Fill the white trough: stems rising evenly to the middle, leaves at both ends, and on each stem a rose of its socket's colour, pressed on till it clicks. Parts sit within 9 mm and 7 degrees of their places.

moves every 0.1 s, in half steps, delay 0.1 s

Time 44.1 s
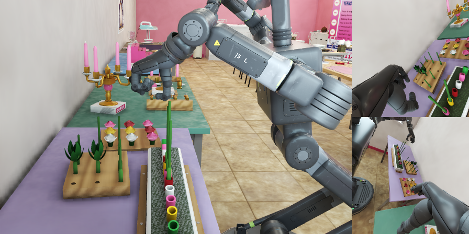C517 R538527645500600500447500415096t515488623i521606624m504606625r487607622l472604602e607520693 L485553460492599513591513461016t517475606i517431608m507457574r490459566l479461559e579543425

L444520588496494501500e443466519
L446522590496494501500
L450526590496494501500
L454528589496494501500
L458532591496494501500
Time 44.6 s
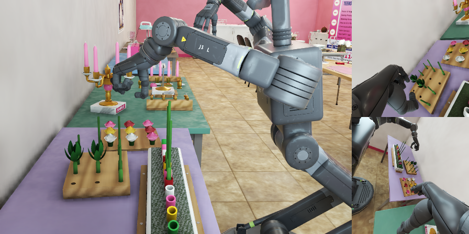C517 R538527645500600500447500415096t515488623i521606624m504606625r487607622l472604602e607520693 L470559484491599509593512465016t517475606i517431608m507457574r490459566l479461559e563535430

L462534592496494499500e437476538
L466536590498494500500e436476544
L468538591498494502500
L473544587498494502500
L477544582498496502500
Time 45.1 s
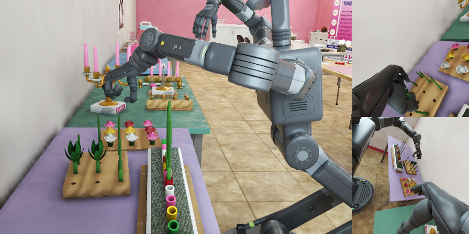C517 R538527646500600500447500415096t515488623i521606624m504606625r487607622l472604602e607520693 L460570509491599505595510470016t517475606i517431608m507457574r490459566l479461559e545529441

L485544569498496502500
L491542551
L496538528e479502521
L499532510500500500500e488502513
L502518502e496506503
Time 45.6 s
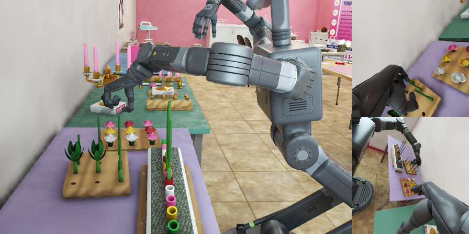C517 R538527646500600500447500415096t515488623i521606624m504606625r487607622l472604602e607520693 L456581523490599503595510472016t517475606i517431608m507457574r490459566l479461559e533530451

hold
hold
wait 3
L502496496
L503496494
hold
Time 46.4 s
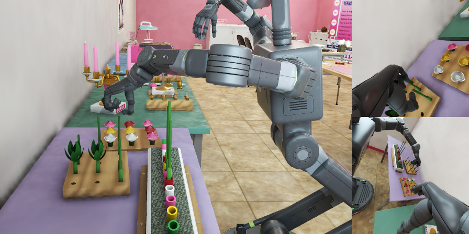C517 R538527646500600500447500415096t515488623i521606624m504606625r487607622l472604602e607520693 L456583523490599503595510472016t517475606i517431608m507457574r490459566l479461559e533531451

hold
hold
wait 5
L502514500500498500500t500496500i500504500
L502530500t500495500i501505500
L502534498i501505500
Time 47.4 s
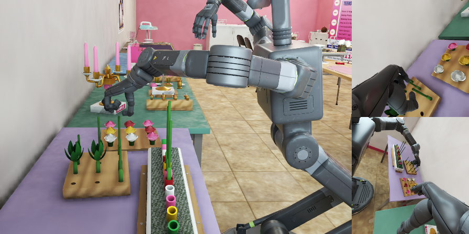C517 R538527646500600500447500415096t515488623i521606624m504606625r487607622l472604602e607520693 L457585523490600503596510473013t517473606i517433608m507457574r490459566l479461559e533531451

L502524498500500500500i501505500
L502512498t500498500i500505500
Lt500498500i500505500
Lt500497500i500505500
Lt500497500i501505500
